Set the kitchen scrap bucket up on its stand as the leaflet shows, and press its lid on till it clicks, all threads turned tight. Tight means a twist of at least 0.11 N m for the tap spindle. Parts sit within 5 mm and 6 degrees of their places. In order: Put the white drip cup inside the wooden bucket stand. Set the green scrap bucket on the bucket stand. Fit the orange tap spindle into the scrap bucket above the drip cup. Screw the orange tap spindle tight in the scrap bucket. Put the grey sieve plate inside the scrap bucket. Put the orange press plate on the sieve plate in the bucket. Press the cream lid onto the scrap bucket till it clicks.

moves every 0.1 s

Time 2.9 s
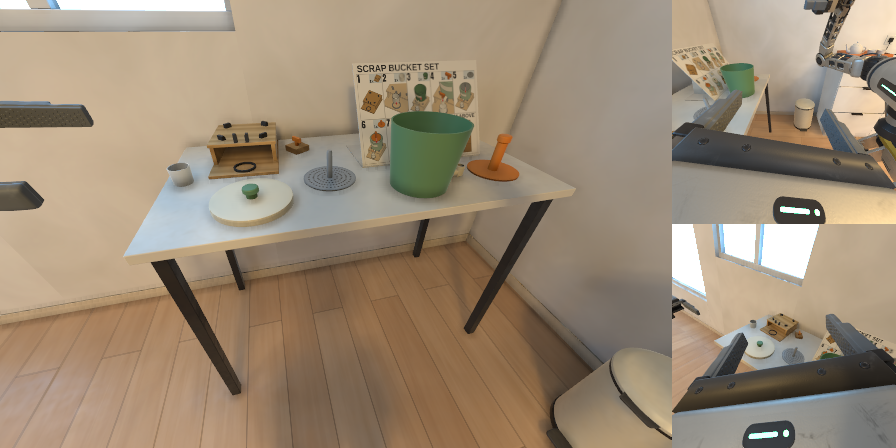C538 R533481321433507574565457562110e610537287 L441524305596507527525522406110e393581252 E493537

hold
R500499500 L500499500
R500495500e500495500 L500495500e500495500
R500490500e500490500 L500490500e500490500
R500486500e500486500 L500486500e500486499
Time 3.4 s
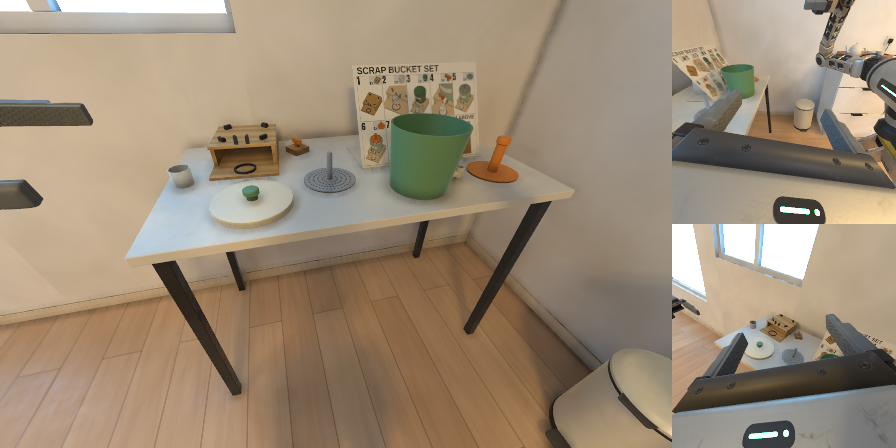C538 R534481321433507574565457562110e610536287 L441524305596507527525522406110e393580252 E493537

R500482500e500482500 L500482500e500482500
R500478500e499478501 L500478500e500479501
R500475500e498475502 L500474500e499476502
R500476500e499476501 L500475500e499476501
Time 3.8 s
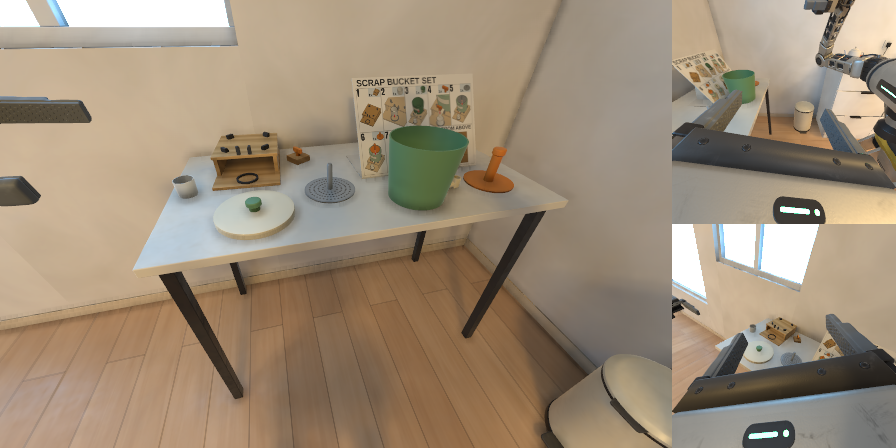C538 R534480321433507574565457562110e610535287 L441523305596507527525522406110e393579253 E493537

R500477500e500477500 L500477500e499478500
R500478500e500479500 L500479500e500479500
R500479500e500479500 L500480500e500479500
R500479500e500479500 L500479500e500480500
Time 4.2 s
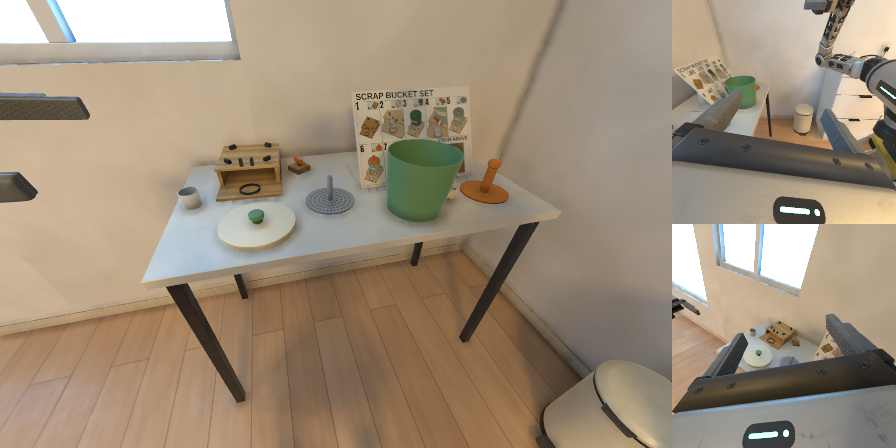C538 R533479321433507574565457562110e609536288 L441522305596507527525522406110e393580253 E493537

R500480500e500480500 L500480500e500480500
R500480500e500480500 L500480500e500480500
R500481500e500481500 L500481500e500480500
R500481500e500481500 L500481500e500481500
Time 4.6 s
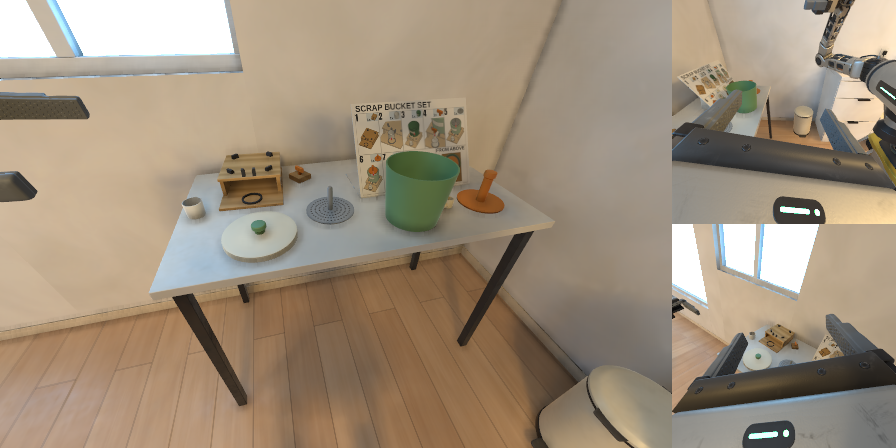C538 R533479321433507574565457562110e609536288 L441522305596507527525522406110e393580253 E493537

R500481500e500481500 L500481500e500481500
R500481500e501481499 L500482500e501481499
R500479500e500479500 L500479500e500479500
R500480500e500480500 L500479500e500480500
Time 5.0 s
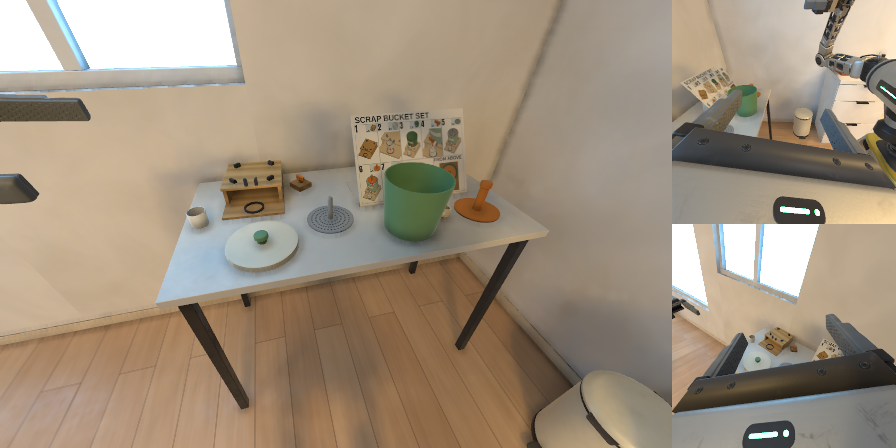C538 R533479321433507574565457562110e609535288 L441522305596507527525522406110e393579253 E493537

R500480500e500480500 L500480500e500480500
R500480500e500480500 L500481500e500480500
R500480500e500480500 L500481500e500481500
R500482500e500482500 L500481500e500481500
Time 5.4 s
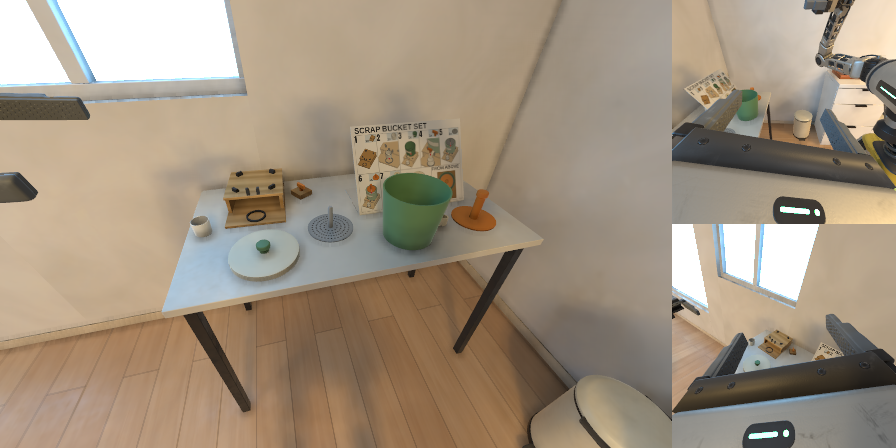C538 R533479321433507574565457562110e609535288 L441522305596507527525522406110e393580253 E493537

R500482500e500482500 L500481500e500481500
R500481500e500481500 L500480500e500481500
R500481500e500481500 L500481500e501481500
R500481500e501481499 L500482500e501481499
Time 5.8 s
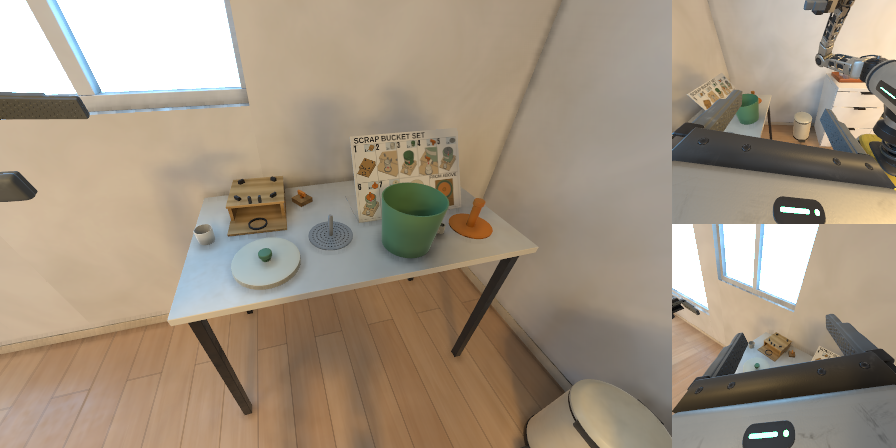C538 R533479321433507574565457562110e609535288 L441522305596507527525522406110e393579253 E493537

R500484500e502483498 L500484500e501483497
R500488500e502487497 L500488500e502486497
R500493500e501492498 L500493500e501492499
R500497500 L500497500
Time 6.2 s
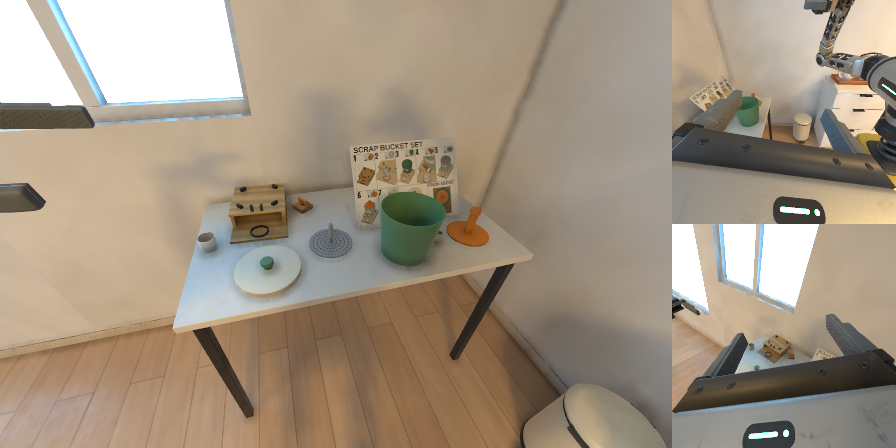C538 R533481321433507574565457562110e610537287 L441524305596507527525522406110e393581252 E493537

hold
hold
hold
B501500499
B506500494
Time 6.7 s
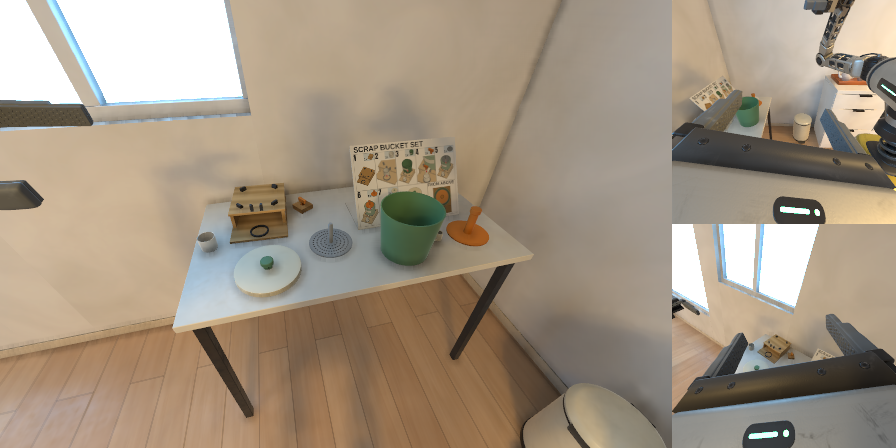C538 R533481321433507574565457562110e610537287 L441524305596507527525522406110e393581252 E493537

B516500486
B528499476
B538499466
R501501502 B546498458
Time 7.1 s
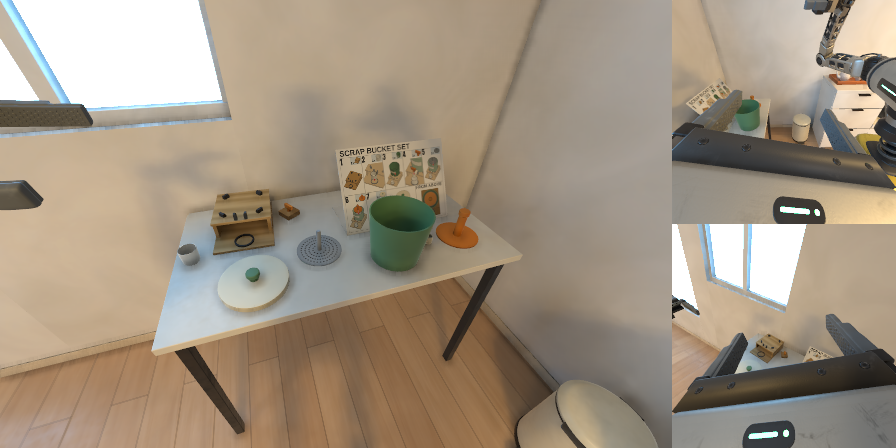C538 R533481321433507574565457562110e610537287 L441524305596507527525522406110e393581252 E493537

L501500501 B553498452
B559497447
B564497443
B566497441
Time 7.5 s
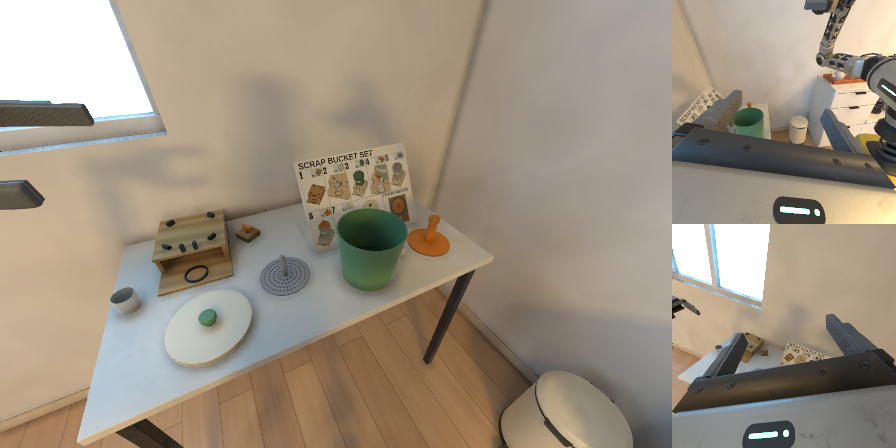C538 R534481321433507574565457562110e612537288 L441524305596507527525522406110e394581258 E493537

R501500501 B566496441
B564496442
B561497445
B556497450
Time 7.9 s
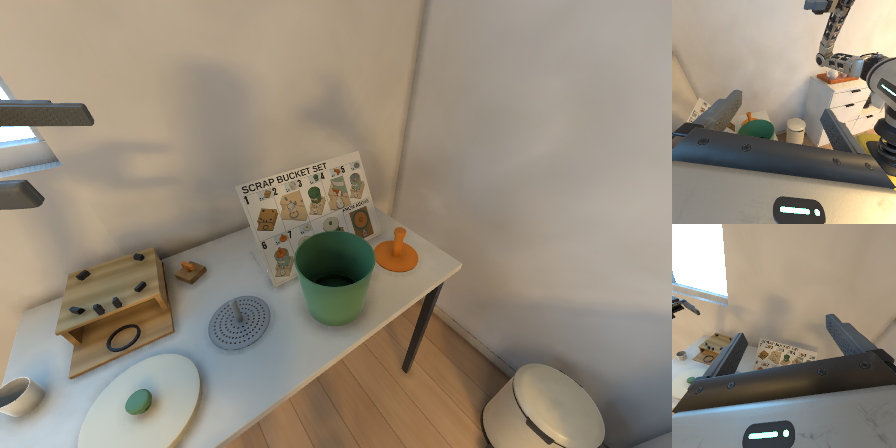C538 R534481321433507574565457562110e611537287 L441524305596507527524522406110e394581257 E493537

B549498456
B541498463
B531499471
B521500480
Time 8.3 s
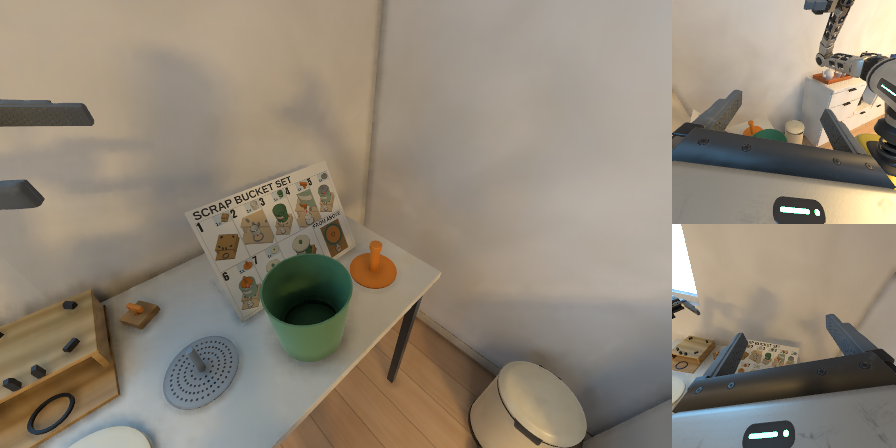C538 R534481321433507574565457562110e611537287 L441524305596507527524522406110e393581254 E493537

B511500490
R499499498 L499499498
hold
hold
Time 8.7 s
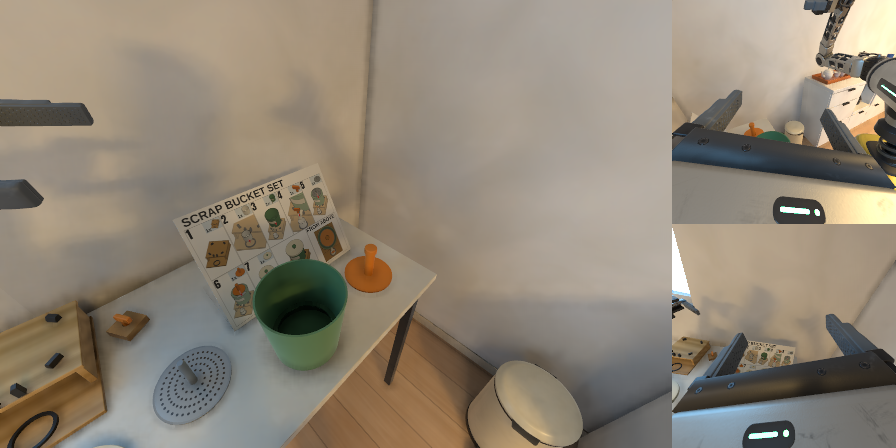C538 R534481321433507574565457562110e610537287 L441524305596507527525522406110e393581252 E493537

hold
hold
hold
hold
E510507
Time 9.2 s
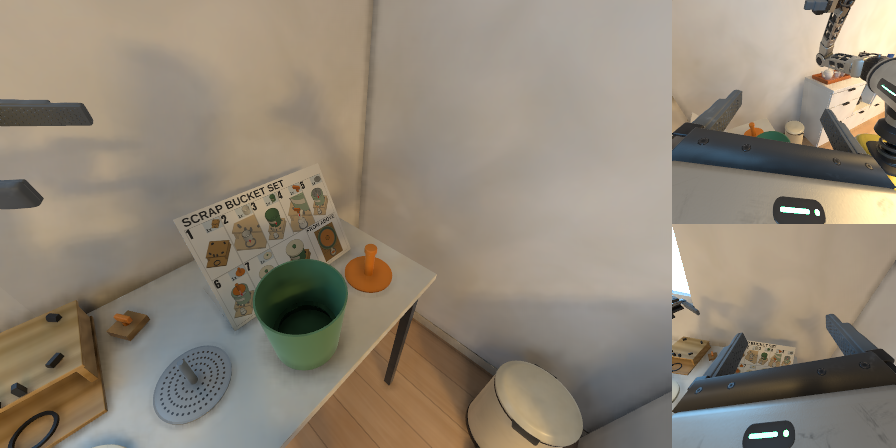C538 R534481321433507574565457562110e610537287 L441523305596507527525522406110e393581252 E493537

E531523
E553540
E561546
E547535
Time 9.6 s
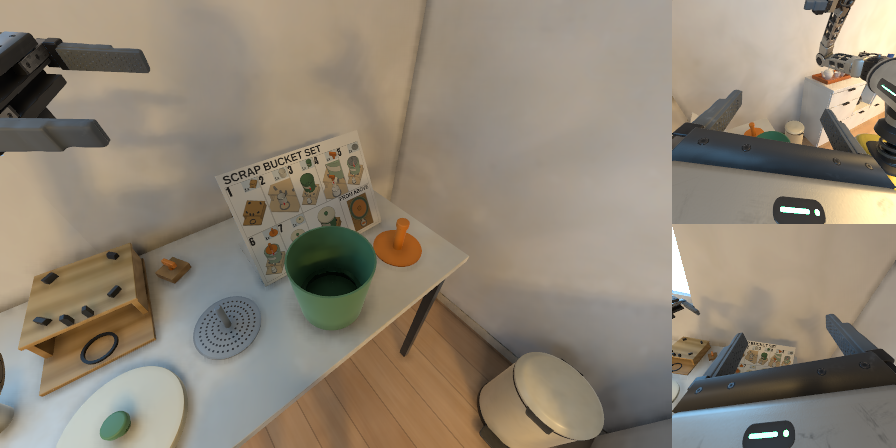C546 R550478315447507585575457550110e619534268 L456521315599507509508522403110e399578272 E503545

hold
hold
hold
hold
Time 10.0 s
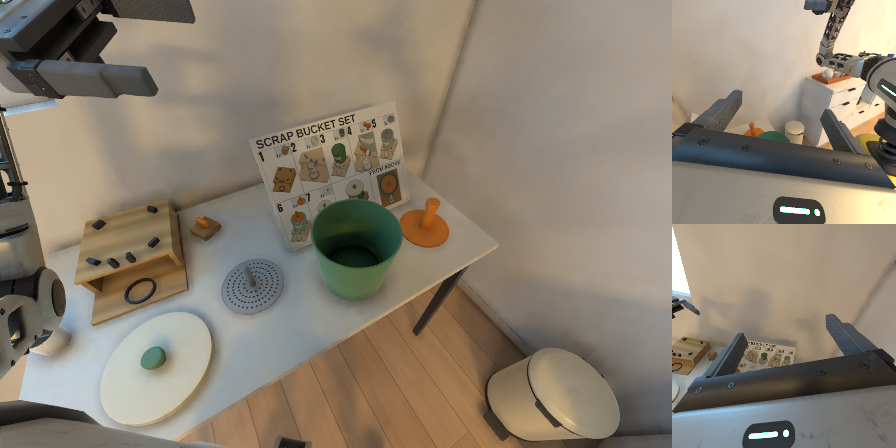C549 R557476311455507589579457543110e622532257 L464519320600507500499522402110e404576281 E509549

hold
hold
L495503500500497501470
L488507499500494503500
L480512498499490505500
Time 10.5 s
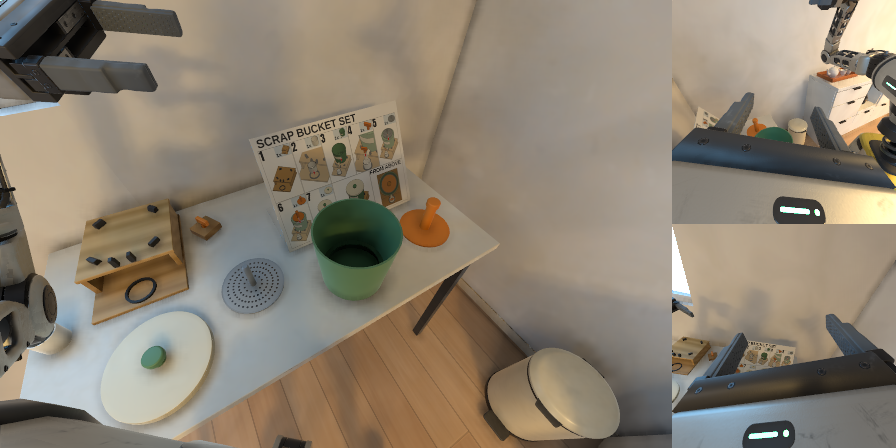C549 R557476311455507589579457543110e622532257 L460521319599510507504522403080e402577279 E509549

L474516499499487507500
L470518499498485507500
L468519499497484507500
L467519498497484508500
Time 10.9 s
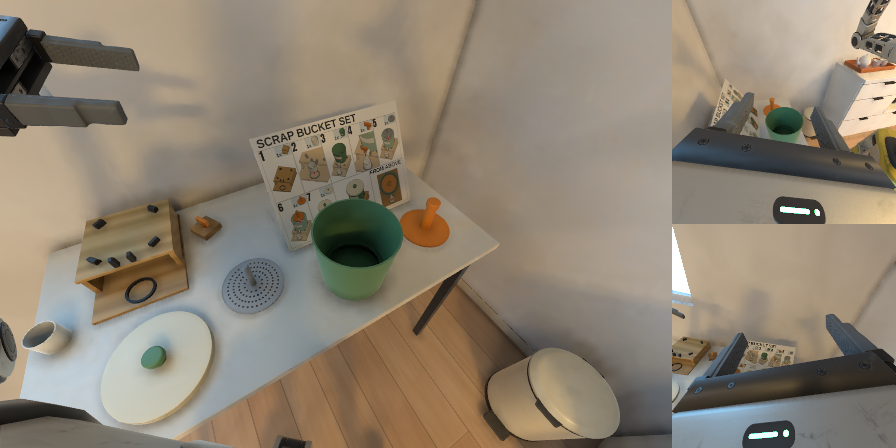C549 R557476311455507589579457543110e622532257 L447529319593521529525520405080e396579267 E509549

L466518498497484508500
L466518499496484507500
L466518499496484507500
L465517499495484507500
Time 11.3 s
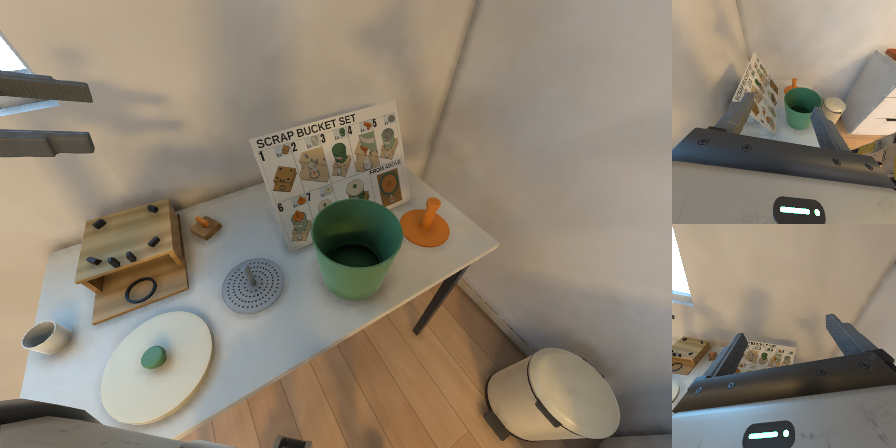C549 R557476311455507589579457543110e622532257 L434536318583531547543519412080e394582257 E509549

L465517498495484506500
L465517498495483506500
L465517498494483506500e494499476
L465516497493484505500e493497476
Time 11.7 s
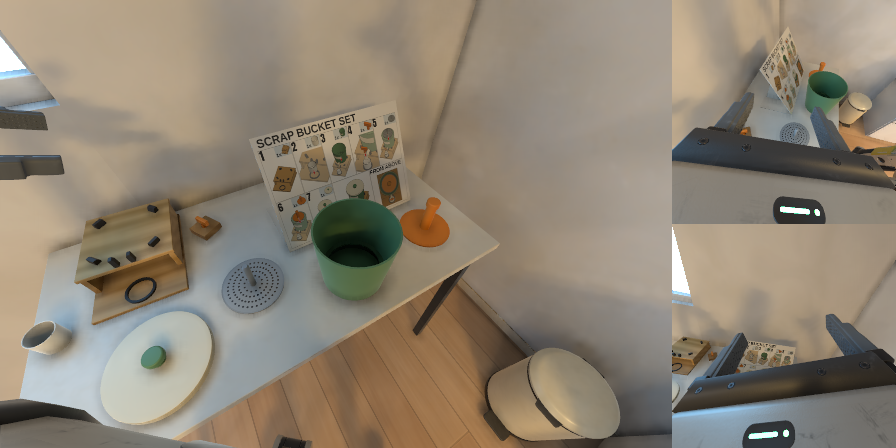C549 R557476311455507589579457543110e622532257 L416544317563544564565517426080e393582248 E509549

L464517497493484505500e497498480
L464518497494484505500e497497476
L465518496493484504500e496496475
L465518495493484504500
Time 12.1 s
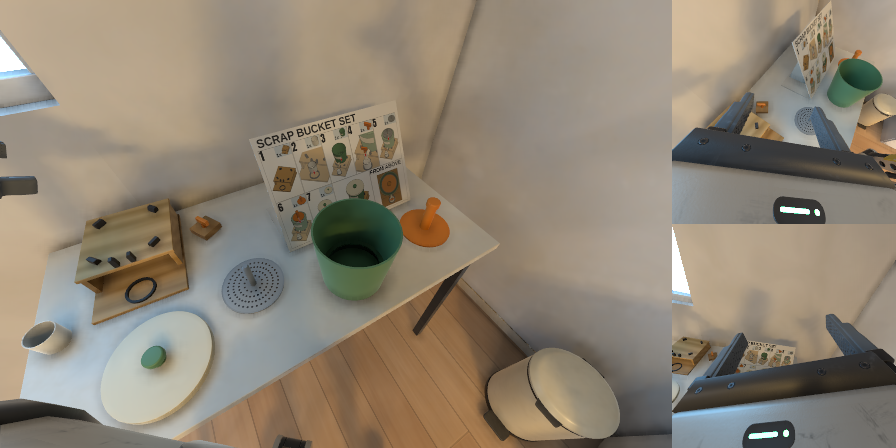C549 R557476311455507589579457543110e622532258 L400552316543554572580515442080e391581238 E509549

L466519495493483504500
L467521494492483503500
L467522493492484502500
L468523492492484501500
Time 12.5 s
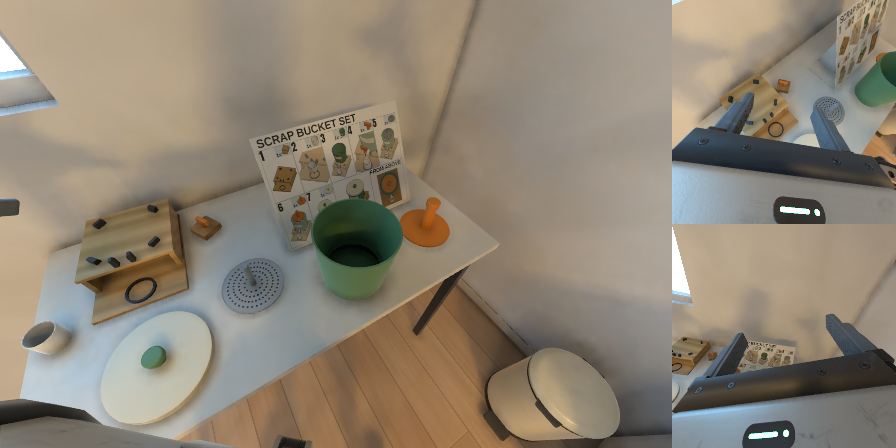C549 R557476311455507589579457543110e622532257 L385561313522564574592512462080e392582232 E509549

L469524492492483501500
L472525491492483501500
L473527490492484501500
L474528489492484500500
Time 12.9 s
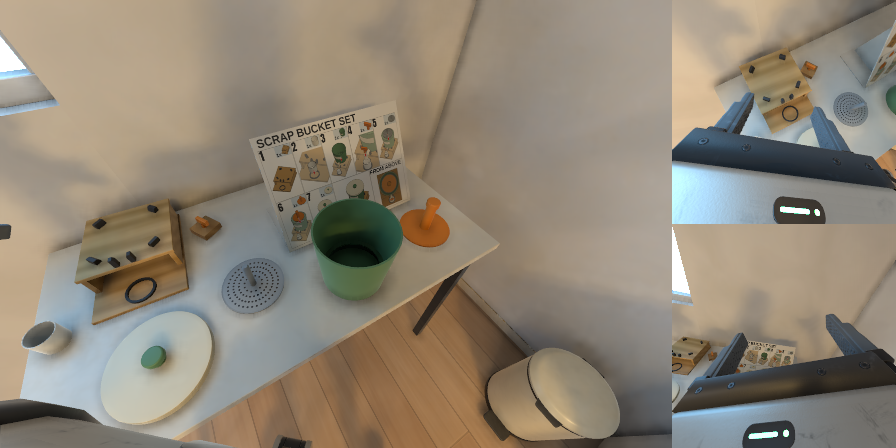C549 R557476311455507589579457543110e622532257 L373573309504573569598510484080e394583226 E509549

L476529489492483499500
L478530489492483499500
L480531488492484499500
L482531487493484498500
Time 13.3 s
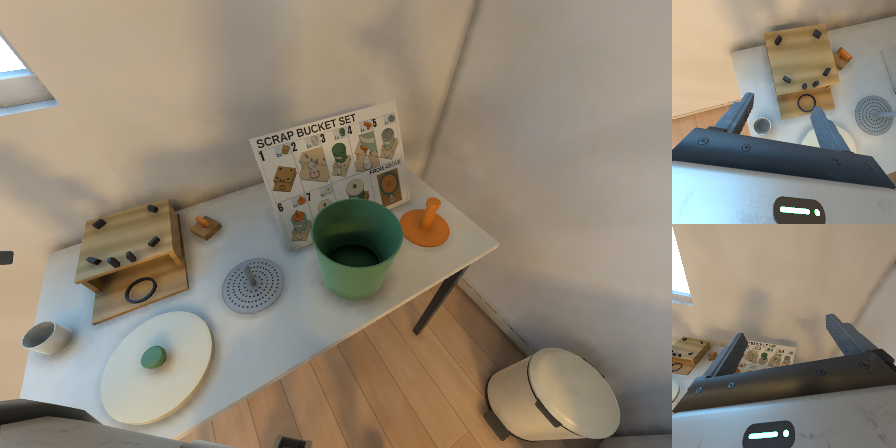C549 R557476311455507589579457543110e622532257 L363586304489580558599507509080e398585222 E509549

L484532487493483497500
L486533488493483497500
L487533488493484497500
L488534487493484496500e509507500
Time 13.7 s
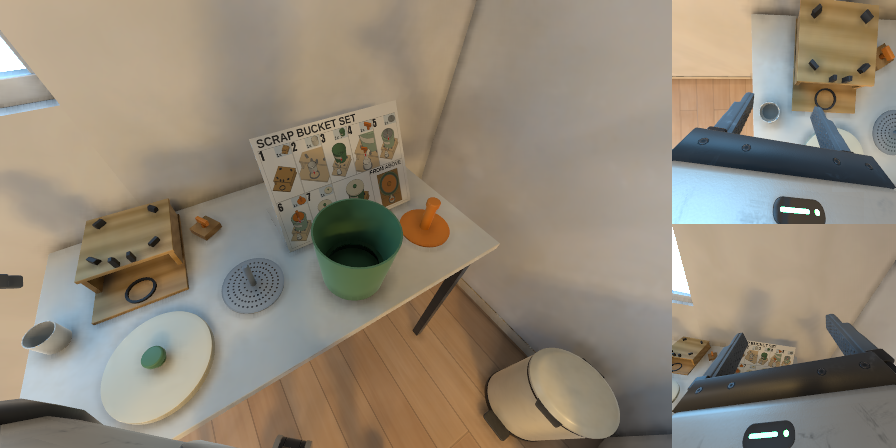C549 R557476311455507589579457543110e622532257 L357601298480587546594504532080e401587219 E509549

L490535487493484495500
L492535489494484495500
L493534489494484495500
L494533491495484495500
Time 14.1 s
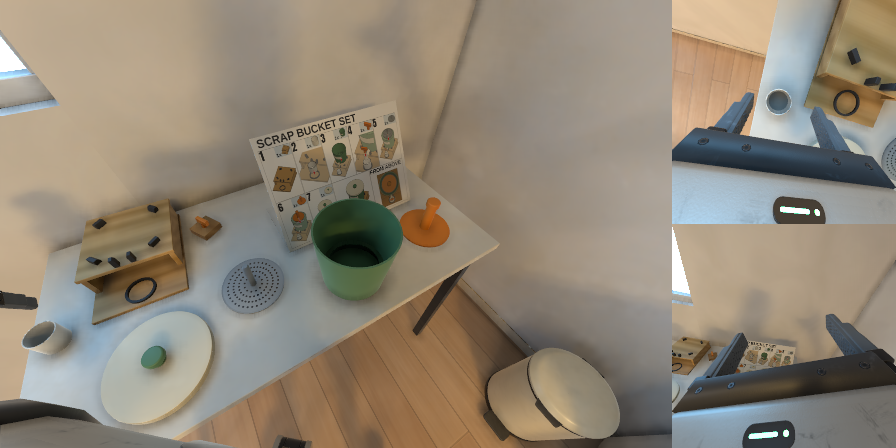C549 R557476311455507589579457543110e622532257 L354615294478592534586502552080e405590220 E509549

L496531493495486495500
L498524496496489496500
L499515498498493498500
L500507500499497499500
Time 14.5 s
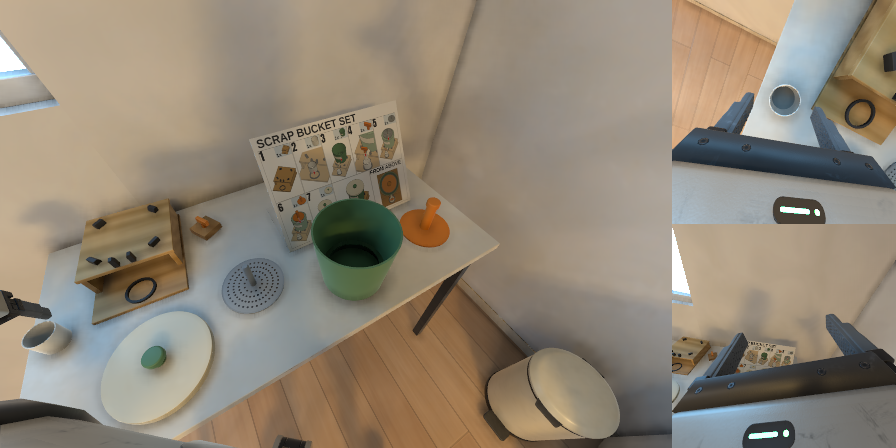C549 R557476311455507589579457543110e622532257 L353626291478595524575500566080e406592222 E509549

L499502500500499500500
hold
hold
hold
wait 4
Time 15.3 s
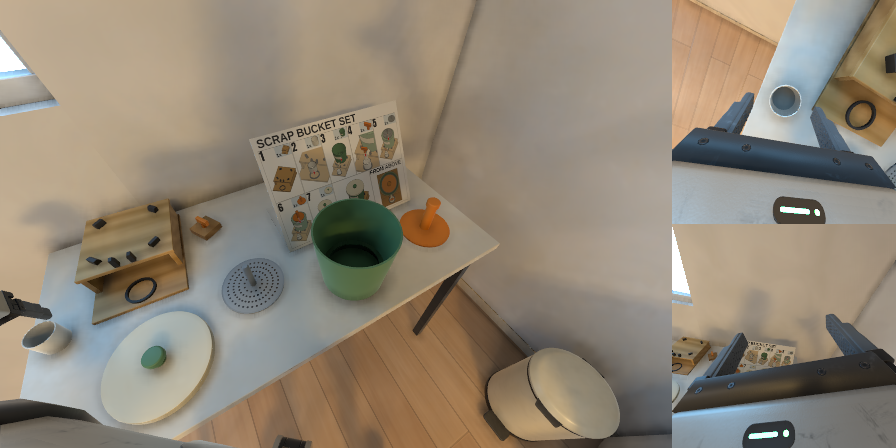C549 R557476311455507589579457543110e622532257 L352626291478594524575500566080e406592222 E509549

L501506501e504503503
L501514502
L500521504
L499525504e500500500
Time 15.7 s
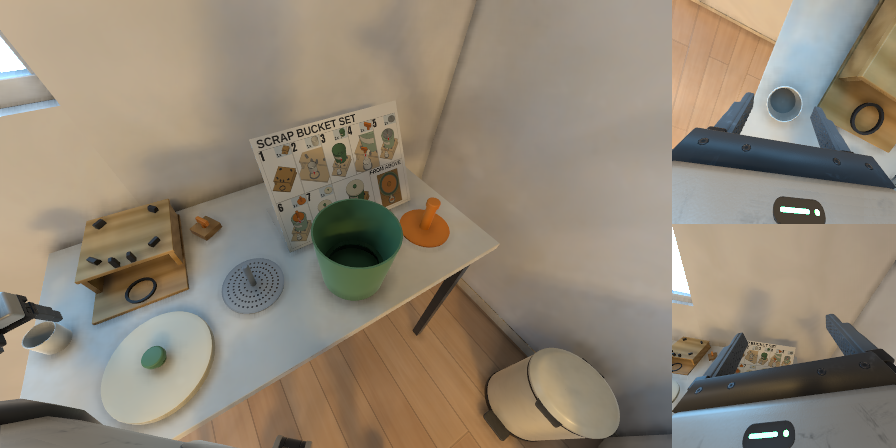C549 R557477311455507589579457543110e622533257 L352631292478595524575500566080e408593223 E509549

L499525504e496497497
L498523503e497498499
L498518501
L499512501
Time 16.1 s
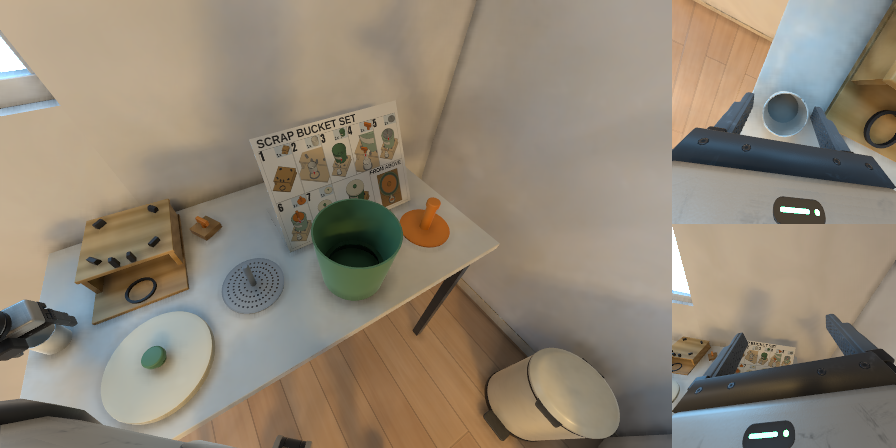C549 R557476311455507589579457543110e622533257 L351642294478595524575500566080e407593223 E509549

L500507501
hold
hold
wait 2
L500500500500500499465
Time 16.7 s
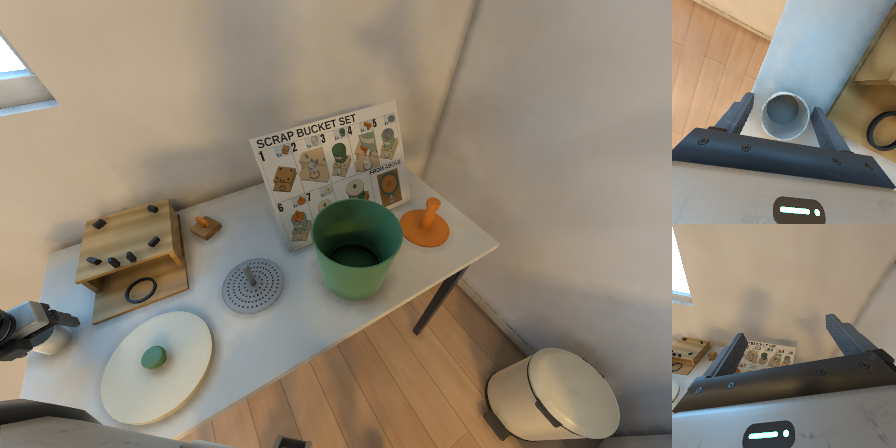C549 R557476311455507589579457543110e622533257 L351643294478594524575500566080e408593223 E509549

hold
L499499500500500500500
hold
hold
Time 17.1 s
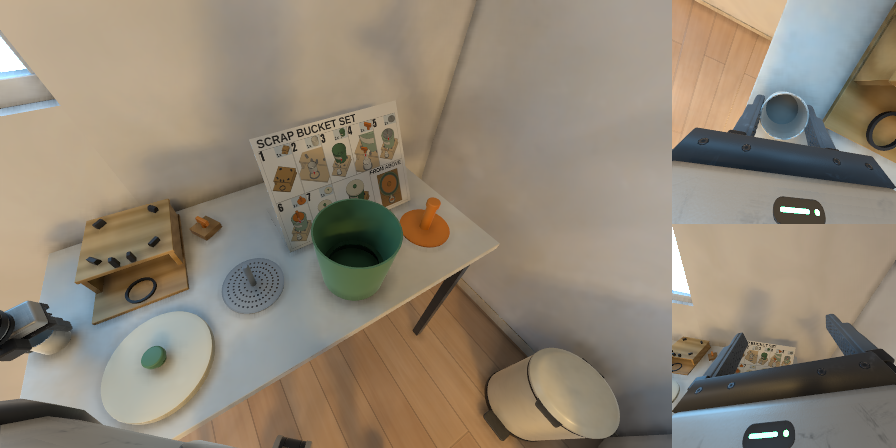C549 R557476311455507589579457543110e622533257 L351643294479595524575500566053e407593224 E509549

L500500500
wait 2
L500492500
L502484501
L510480507
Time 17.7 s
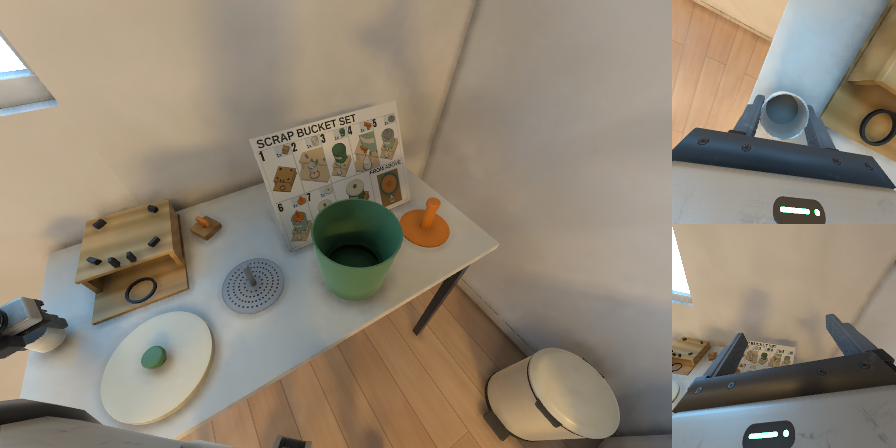C549 R557476311455507589579457543110e622533257 L352638294479595525575500566053e407592223 E509549

L519480514
L531481520e496498502
L540484524e495498502
L543490526e493497506
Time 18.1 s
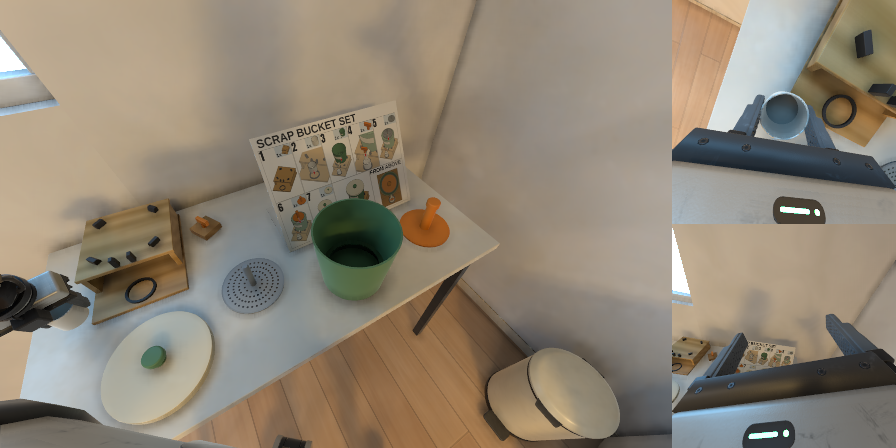C549 R557476311455507589579457543110e622532257 L367631304478595524575500566053e406592224 E509549

L541495529e488494511
L537498532e485493518
L532499532e484492523
L524500526e489494520
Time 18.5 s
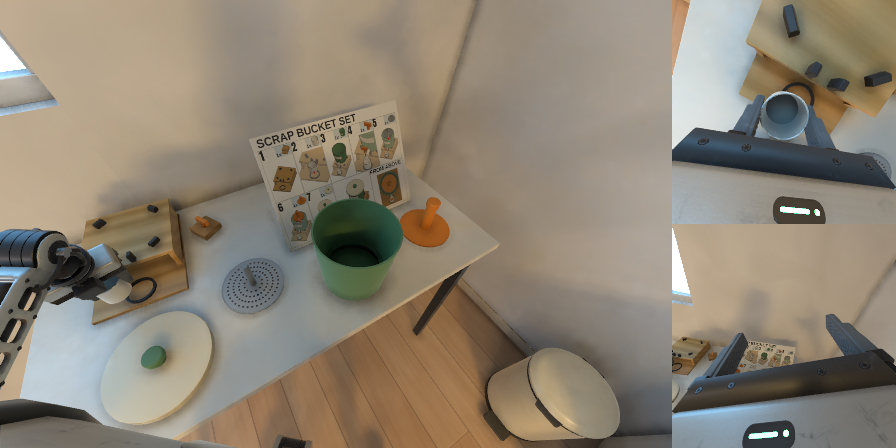C549 R557476311455507589579457543110e622532257 L382630317478595524575500566053e400589231 E509549

L515501517e492495514
L507501508e495497506
hold
hold
L500500500
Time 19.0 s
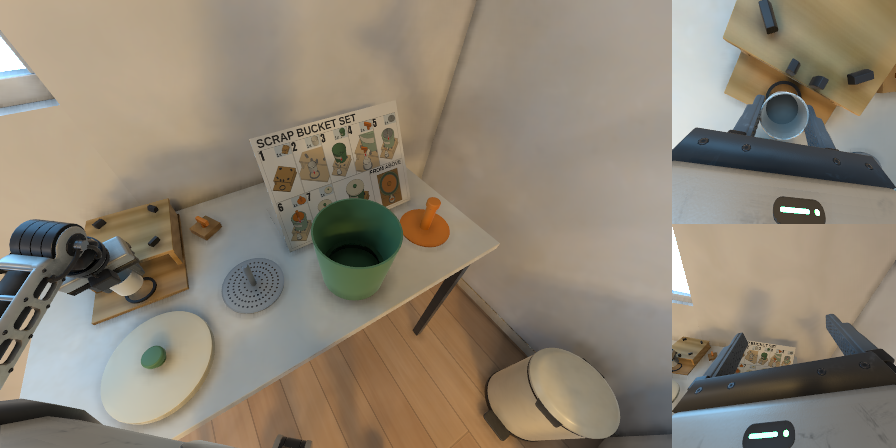C549 R557476311455507589579457543110e622532258 L385630320479595524575500566053e397587235 E509549

hold
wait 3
L499505502
L499511503
L498515504
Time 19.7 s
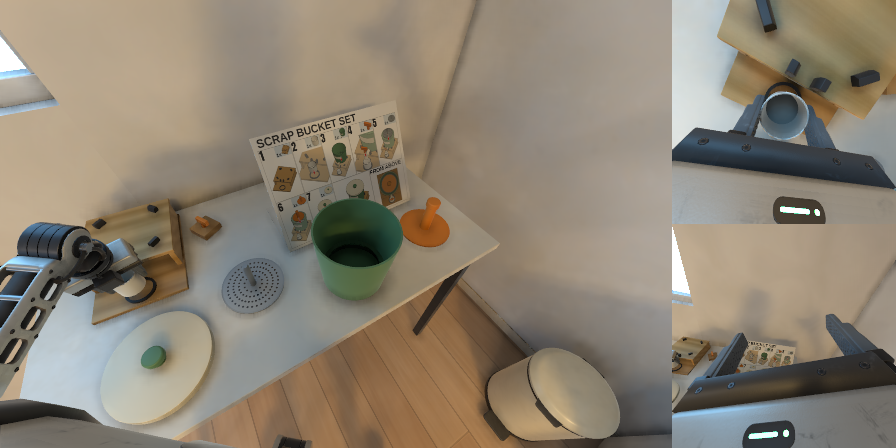C549 R557476311455507589579457543110e622532258 L385632321479595524575500566053e398588236 E509549

L498515505e498498502
L499514503e495495501
L499512501e496496500
L499510500e498499500
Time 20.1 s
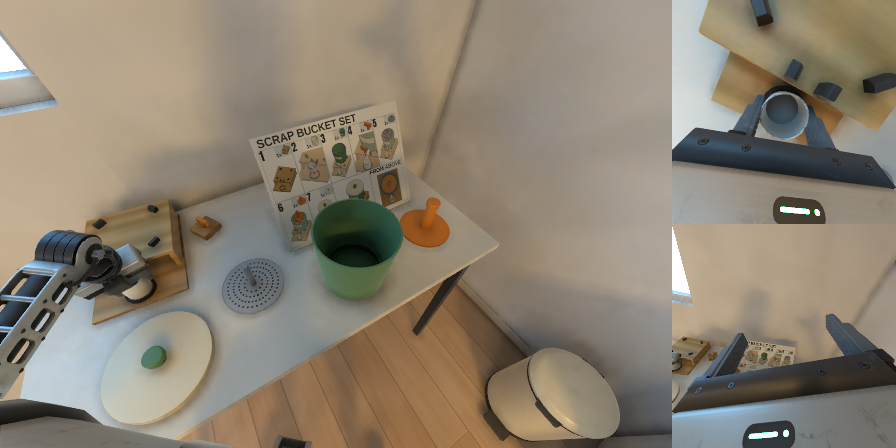C549 R557476311455507589579457543110e622532257 L384639322479595524575500566053e397587237 E509549

L500508500500500500516
hold
L500501501
hold
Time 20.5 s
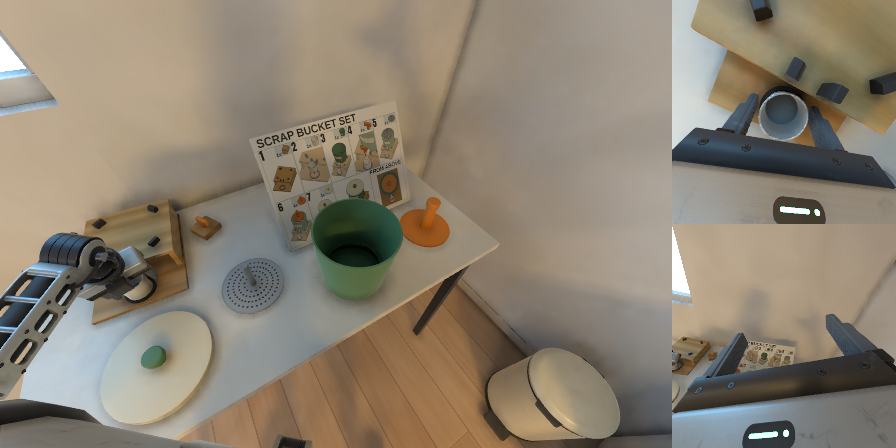C549 R557476311455507589579457543110e622532258 L384641322479595524575500566069e397587237 E509549

L500500500
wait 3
L502491497
L504482495
L507476494
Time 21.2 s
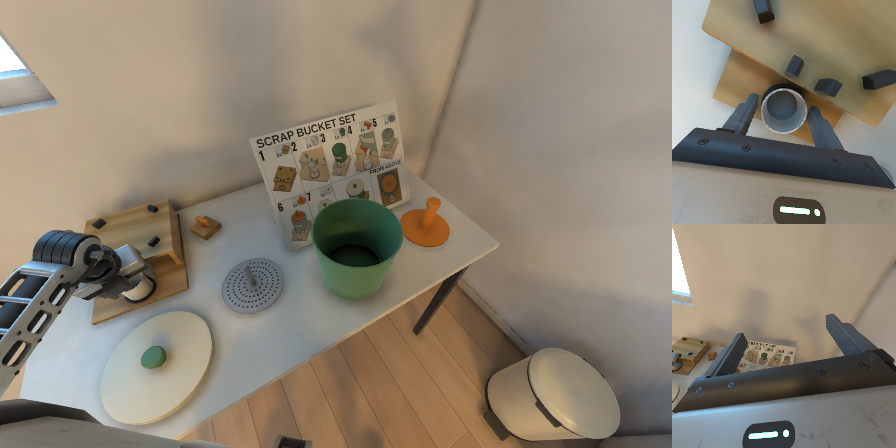C549 R557476311455507589579457543110e622532258 L385637321479595525575500566069e396586235 E509549

L511475494
L521478496500502501500
L533481499500504501500
L543482502499506500500e497498510
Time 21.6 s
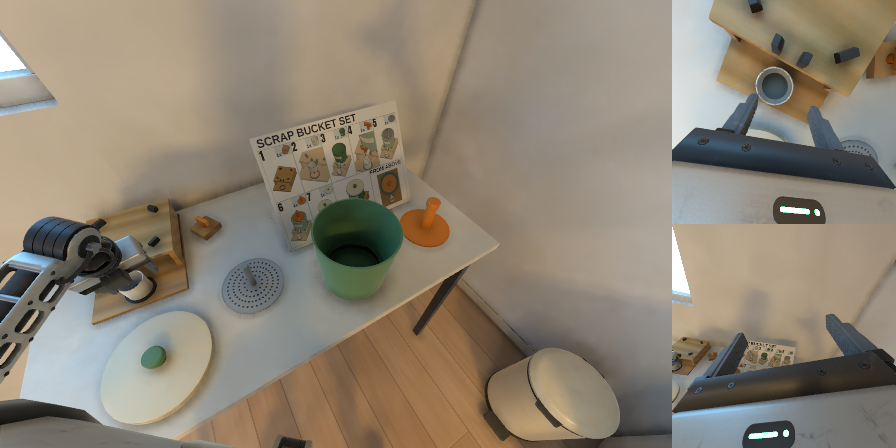C549 R557476311455507589579457543110e622532258 L394627319479594525577500564069e395585235 E509549

L549482503499508500471e487487517
L551482503499510501500e481480524
L552482502499510501500e482479531
L552482502499510500500e489482537
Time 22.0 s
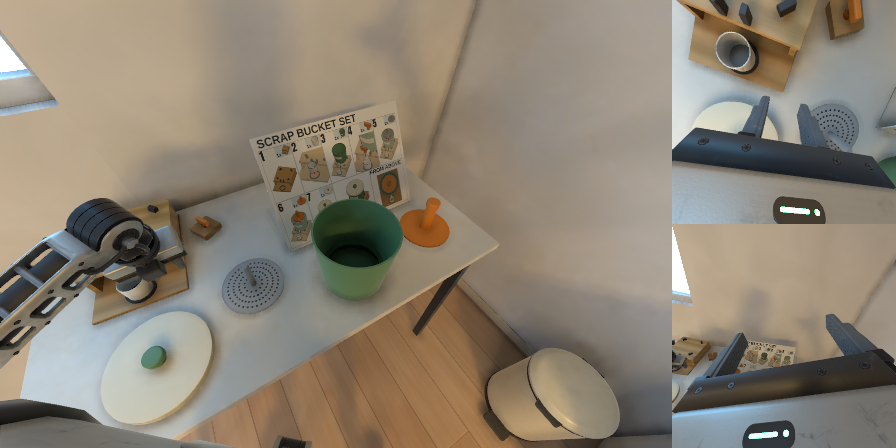C549 R557477311455507589579457543110e622533257 L416619320481594527585502553040e389579245 E509549

L551481502499510500500e497487540
L551481502499510500500e505493543
L551480502499510500500e512497545
L551479502500510500500e519498546
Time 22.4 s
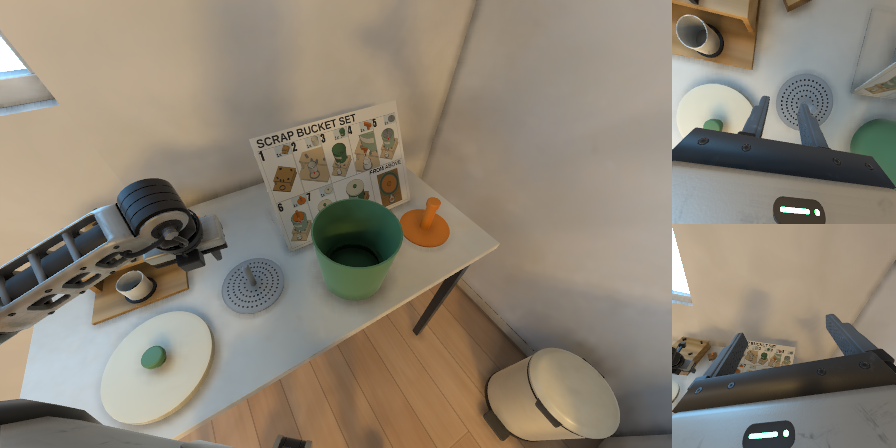C549 R557476311455507589579457543110e622532257 L439610321484594529592504540040e391575264 E509549

L552479502500510501500e524497547
L551479502499509501500e529494548
L551479502499509500500e532490547
L551480502499510500500e534487545
